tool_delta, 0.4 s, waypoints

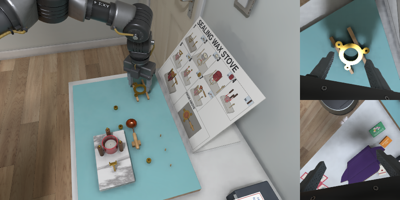R -49 301 -144, 0 100 0, 28 0 96, 110. L -18 599 557, -1 100 0, 91 0 -42, 67. Base. Camera 663, 3 78 63, 100 -4 0

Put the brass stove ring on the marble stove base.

R500500500 L500502519500500500500 B500500500
